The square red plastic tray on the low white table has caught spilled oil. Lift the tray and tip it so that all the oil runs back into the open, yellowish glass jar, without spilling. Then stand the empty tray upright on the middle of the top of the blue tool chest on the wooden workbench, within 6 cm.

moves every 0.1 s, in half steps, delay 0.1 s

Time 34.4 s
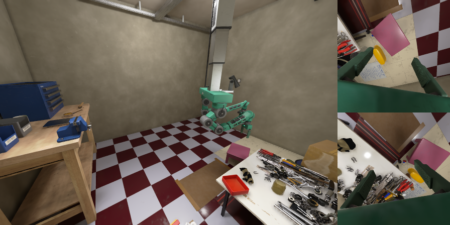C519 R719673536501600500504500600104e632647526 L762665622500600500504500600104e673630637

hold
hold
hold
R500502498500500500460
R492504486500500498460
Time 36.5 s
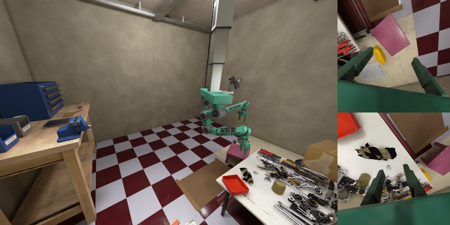C519 R680689473519598502492499600047e616658544 L762665622500600500504500600104e673631637

R440522401500496494500
R438522399498496494500
R438522401498496494500
R438526401
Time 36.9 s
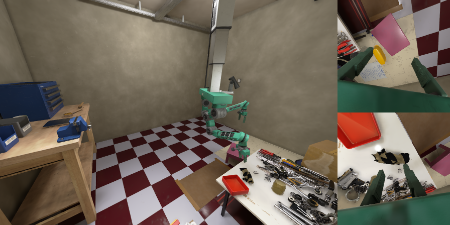C519 R668693454524597503489499599047e625659538 L762665622500600500504500600104e673631637

R438526403500498498500
R438528403
R438530401
R438536403
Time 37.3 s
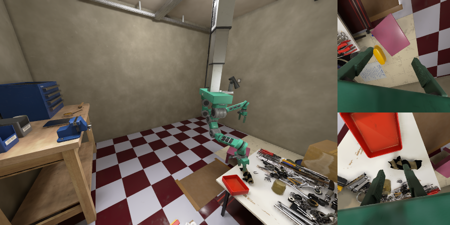C519 R655699435526596504487499599047e629660524 L762665622500600500504500600104e673631637

R440540405
R446540415
R455538427
R469530449
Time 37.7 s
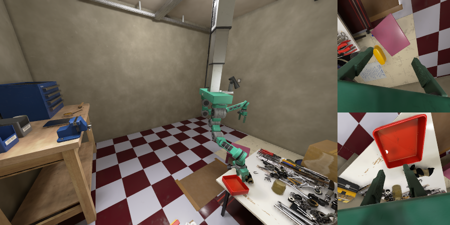C519 R643706417526596504487499599047e629660508 L762665622500600500504500600104e673631637

R479524466
R492514484
R498506494
hold
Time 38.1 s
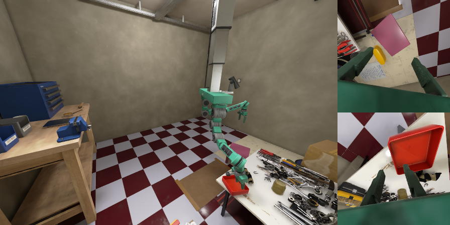C519 R638711409526596504487499599047e627660501 L762665622500600500504500600104e673631637

hold
R504510500
R506524500
R512544502498500500500
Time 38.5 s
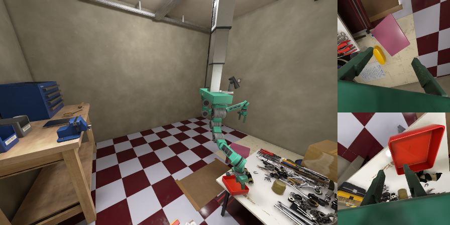C519 R638712409526597504487500599047e627661501 L762665622500600500504500600104e673631637

R516558502
R518566504
R516560502
R514550500
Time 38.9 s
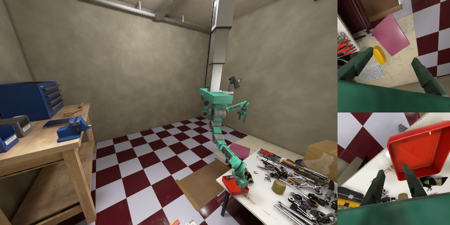C519 R641722410526597503487500599047e628664502 L762665622500600500504500600104e673631637

R512540500
R508528500
R506518500
R502510500
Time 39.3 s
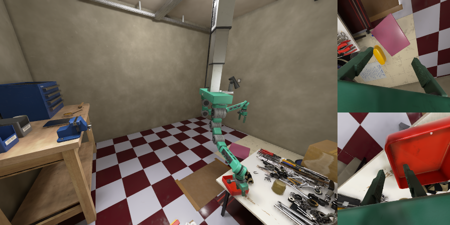C519 R643731410526597503487500599047e629666502 L762665622500600500504500600104e673631637

hold
hold
R500498500500502500460
R500500500500500500460
R500500500500500500460
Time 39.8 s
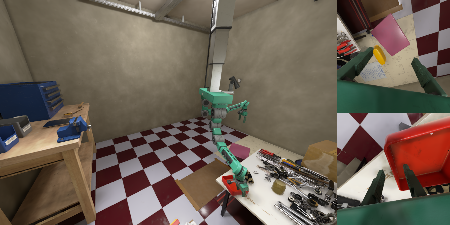C519 R644732410526597503488500599047e629666502 L762665622500600500504500600104e673631637

hold
R500498500500500500460
R500500500500500500462
hold
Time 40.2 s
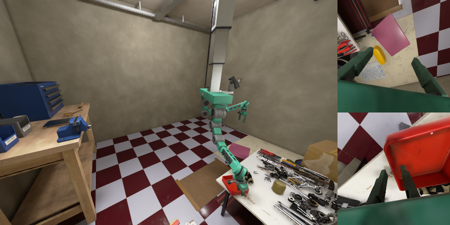C519 R644732410526597503488500599029e629666502 L762665622500600500504500600104e673631637

hold
hold
hold
hold
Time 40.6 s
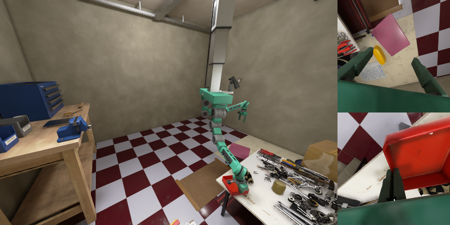C519 R644732410526597503488500599004e629666502 L762665622500600500504500600104e673631637

hold
hold
hold
R500492500
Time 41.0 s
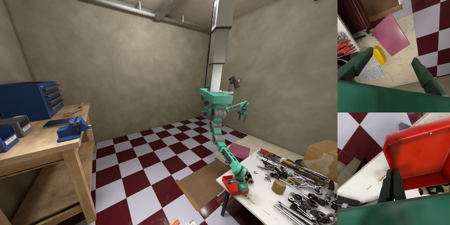C519 R644732410526597503488500599004e629666502 L762665622500600500504500600104e673631637

R500480500
R500464500
R502452500
R504434496
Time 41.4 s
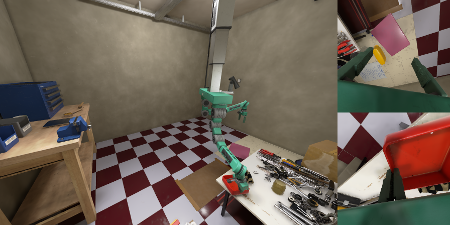C519 R644729410526597502488501599004e629666503 L762665622500600500504500600104e673631637

R510418492
R522410488
R536414483
R554422477
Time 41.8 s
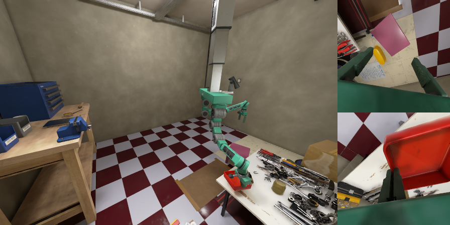C519 R645714409526597502488501599004e629663501 L762665622500600500504500600104e673631637

R567434469
R579452464500502502500
R585468460
R589482460496502504500
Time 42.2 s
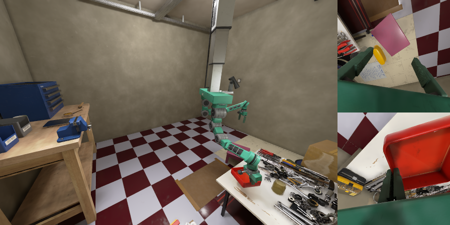C519 R658701403525597502488501599004e632658494 L762665622500600500504500600104e673631637

R589488458492500506500
R589490456488500508500
R589490456486500510500
R587488456484500512500
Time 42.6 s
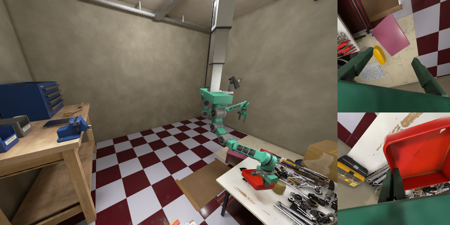C519 R673698396522598498489504599004e639655486 L762665622500600500504500600104e673631637

R585488456484500512500
R583490458486502510500
R581492460488502508500
R573492463490500506500
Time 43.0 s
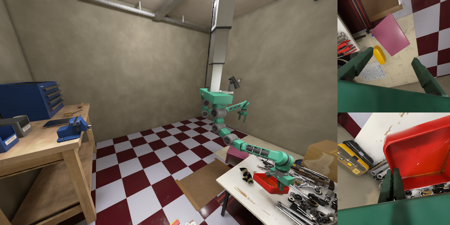C519 R693696386513598487488515598004e648652480 L762665622500600500504500600104e673631637

R563494467494500506500
R551496473496500504500
R540498481
R528498487
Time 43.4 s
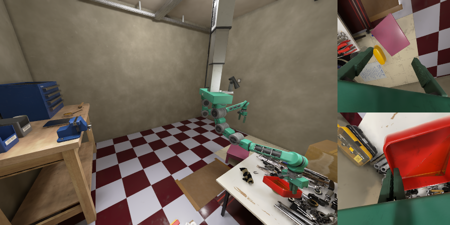C519 R706695380509598482488519597004e657646474 L762665622500600500504500600104e673631637

R518498492
hold
hold
R500500500
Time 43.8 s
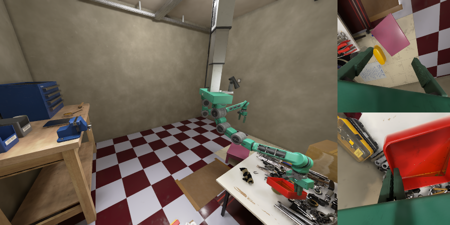C519 R710695378509598481488520597004e659643472 L762665622500600500504500600104e673631637

hold
hold
hold
hold
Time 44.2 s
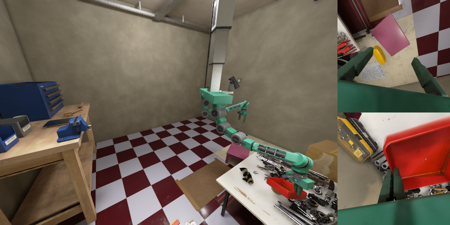C519 R710695378509598481488520597004e659643472 L762665622500600500504500600104e673631637

hold
hold
hold
hold
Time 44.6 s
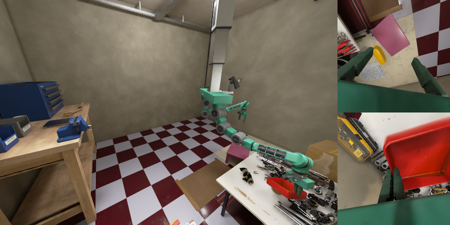C519 R710695378509598481488520597004e659643472 L762665622500600500504500600104e673631637

hold
hold
hold
hold
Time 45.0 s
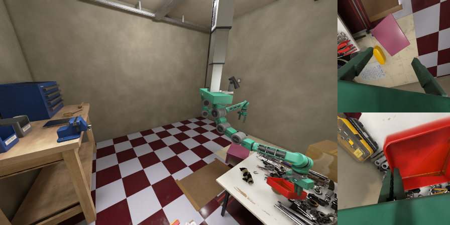C519 R710695378509598481488520597004e659643472 L762665622500600500504500600104e673631637

hold
hold
hold
hold
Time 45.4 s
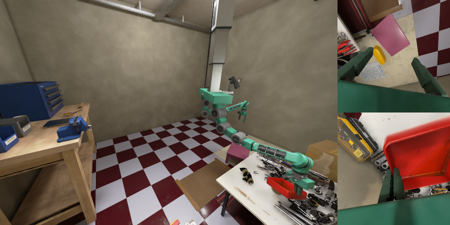C519 R710695378509598481488520597004e659643472 L762665622500600500504500600104e673631637

hold
hold
hold
hold
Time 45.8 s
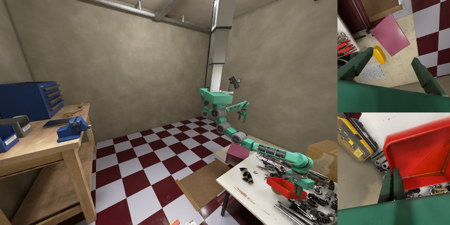C519 R710695378509598481488520597004e659643472 L762665622500600500504500600104e673631637

hold
hold
hold
hold
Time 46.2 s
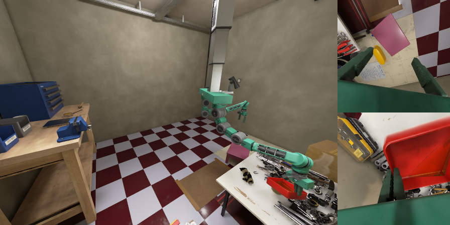C519 R710695378509598481488520597004e659643472 L762665622500600500504500600104e673631637

hold
hold
R500492500498500502500
R500488500496500506500
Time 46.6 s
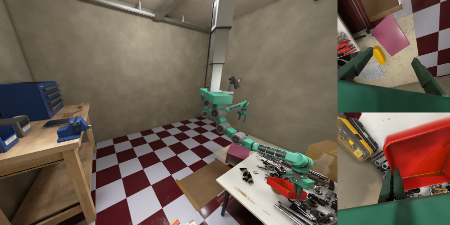C519 R710695378509598481488520597004e659643472 L762665622500600500504500600104e673631637

R502480502492500510500
R504476506488500512500
R506470508484500514500
R506470508484500514500
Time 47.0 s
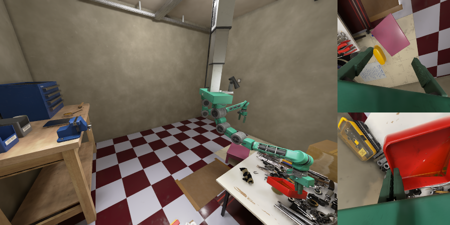C519 R711692378503597475486525596004e660644474 L762665622500600500504500600104e673631637

R506474506486500512500
R504478504488500510500
R504484504492500508500
R502486504494500508500
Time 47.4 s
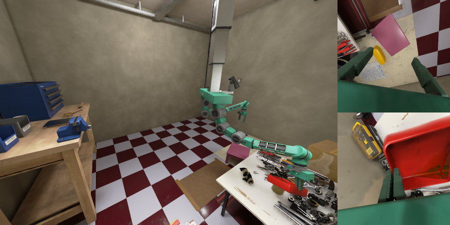C519 R712687379495594465484534593004e662645478 L762665622500600500504500600104e673631637

R502492504494500506500
R504492504494500504500
R504492504494500504500
R502490502496500506500
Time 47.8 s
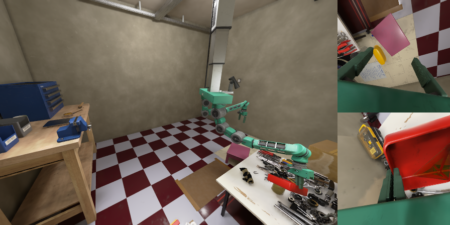C519 R712685380491591460482538591004e663646480 L762665622500600500504500600104e673631637

R502490502496500506500
R504490502494500504500
R504490504494500504500
R504492506494500506500
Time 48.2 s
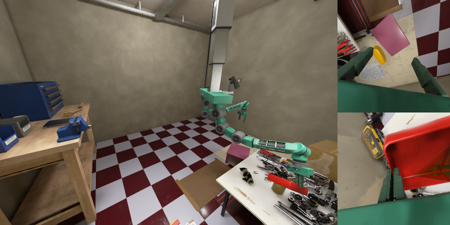C519 R713683381488589457481541589004e664646481 L762665622500600500504500600104e673631637

R504490506494500506500
R504490504492500506500
R506488504492500508500
R506488506492500508500
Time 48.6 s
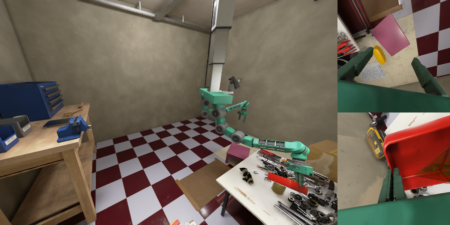C519 R713682382484586452479545587004e664647483 L762665622500600500504500600104e673631637

R506488508490500508500
R506488510490500508500
R508488512488500510500
R510484512488502512500
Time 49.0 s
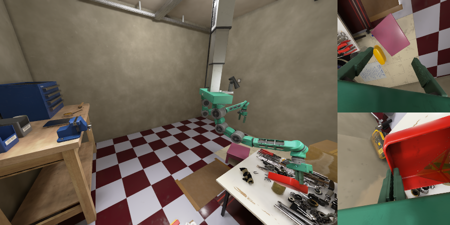C519 R715680383480582446477549584004e665648486 L762665622500600500504500600104e673631637

R512486514486500512500
R514484516484500512500
R514486518482500514500
R516486520482500516500
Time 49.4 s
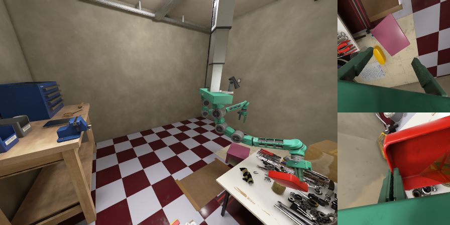C519 R717677386473574438472555579004e667649489 L762665622500600500504500600104e673631637

R518486522480500518500
R522486526478500518500
R523488528476500518500
R525490530476500520500
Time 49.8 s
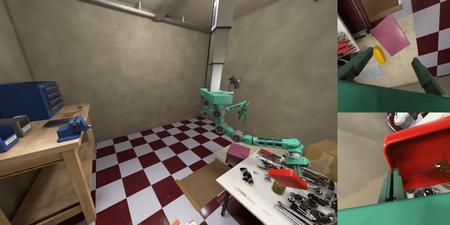C519 R720675390466563430466561572004e670651493 L762665622500600500504500600104e673631637

R525492532474500522500
R529492533472500523500
R531494537470500523500
R531494539470500525500
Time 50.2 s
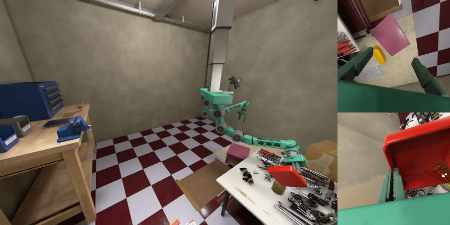C519 R725673397458542420456568559004e673652498 L762665622500600500504500600104e673631637

R531494539470500525500
R531494535472500523500
R527494529476500518500
R522494526480500516500
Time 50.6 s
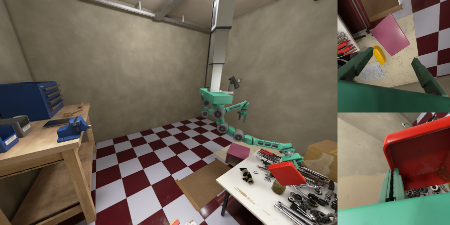C519 R732672404453518414445570545004e677653501 L762665622500600500504500600104e673631637

R514494518486500512500
R510496514490500508500
R506498508492500506500
R508498508492500506500
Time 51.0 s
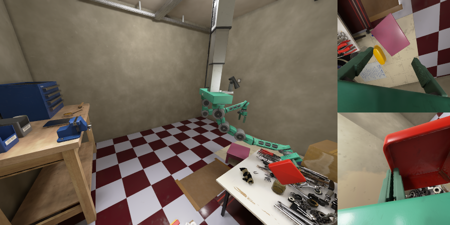C519 R735671409452504412439570537004e681651502 L762665622500600500504500600104e673631637

R506498506494500506500
R506498506496500506500
R504498504
R502498502498500502500
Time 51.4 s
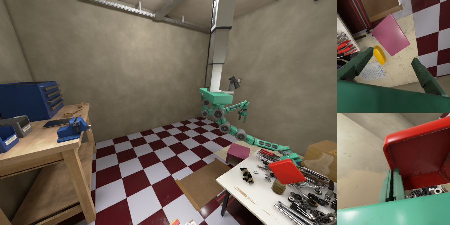C519 R736671410452499412436569534004e682651502 L762665622500600500504500600104e673631637

hold
hold
hold
hold
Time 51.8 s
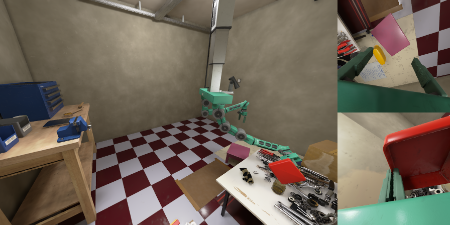C519 R737671410452498412436569534004e683651502 L762665622500600500504500600104e673631637

hold
hold
hold
hold
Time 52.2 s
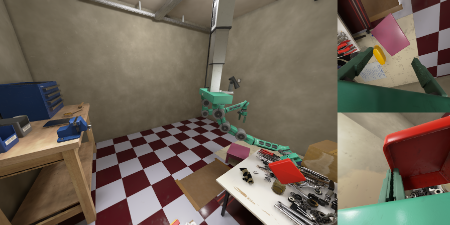C519 R737671410452498412436569534004e683651502 L762665622500600500504500600104e673631637

hold
hold
hold
hold
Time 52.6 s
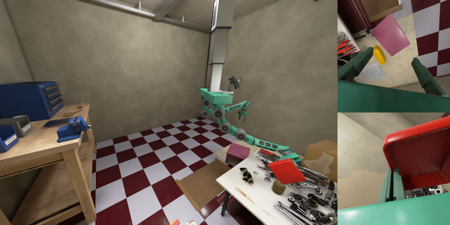C519 R737671410452498412436569534004e683651502 L762665622500600500504500600104e673631637

hold
hold
hold
hold
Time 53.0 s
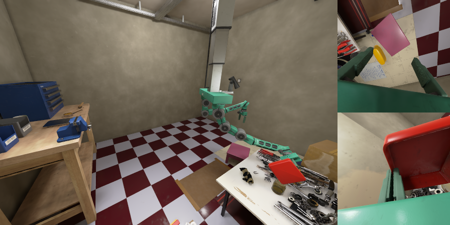C519 R737671410452498412436569534004e683651502 L762665622500600500504500600104e673631637

hold
hold
hold
hold
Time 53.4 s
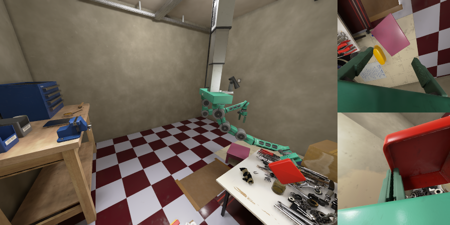C519 R737671410452498412436569534004e683651502 L762665622500600500504500600104e673631637

hold
hold
hold
hold
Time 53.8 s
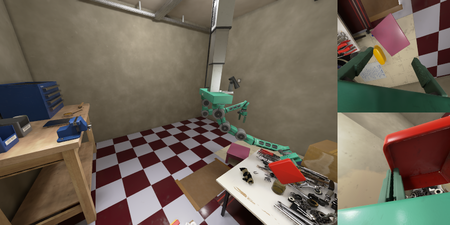C519 R737671410452498412436569534004e683651502 L762665622500600500504500600104e673631637

hold
hold
hold
hold
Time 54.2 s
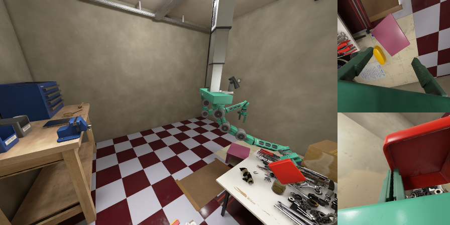C519 R737671410452498412436569534004e683651502 L762665622500600500504500600104e673631637

hold
hold
hold
hold
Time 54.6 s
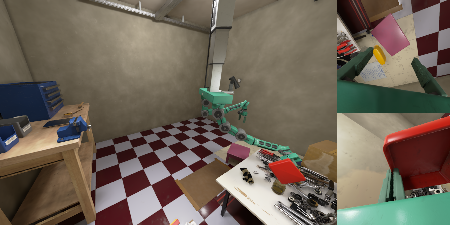C519 R737671410452498412436569534004e683651502 L762665622500600500504500600104e673631637

hold
hold
hold
hold
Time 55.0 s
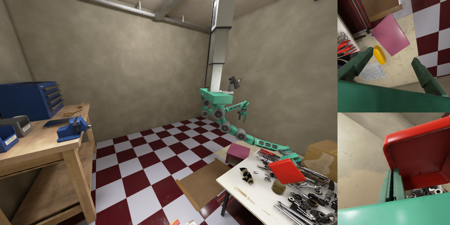C519 R737671410452498412436569534004e683651502 L762665622500600500504500600104e673631637

hold
hold
hold
hold
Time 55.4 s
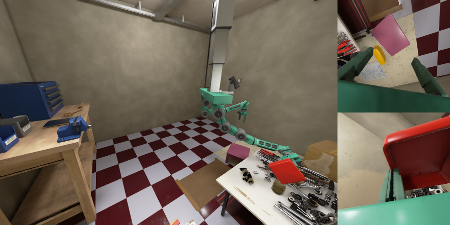C519 R737671410452498412436569534004e683651502 L762665622500600500504500600104e673631637

hold
hold
hold
hold
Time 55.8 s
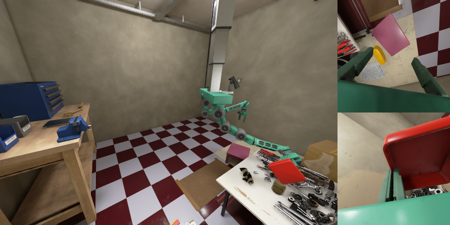C519 R737671410452498412436569534004e683651502 L762665622500600500504500600104e673631637

hold
hold
hold
hold
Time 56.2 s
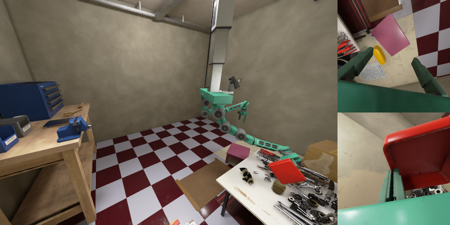C519 R737671410452498412436569534004e683651502 L762665622500600500504500600104e673631637

hold
hold
hold
hold
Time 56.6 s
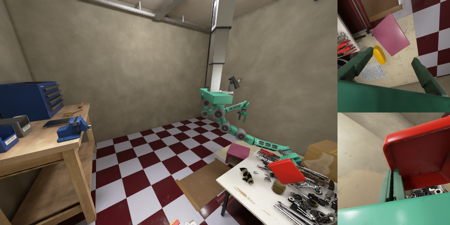C519 R737671410452498412436569534004e683651502 L762665622500600500504500600104e673631637

hold
hold
hold
hold
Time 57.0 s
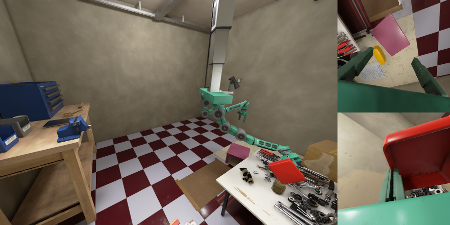C519 R737671410452498412436569534004e683651502 L762665622500600500504500600104e673631637

hold
hold
hold
hold
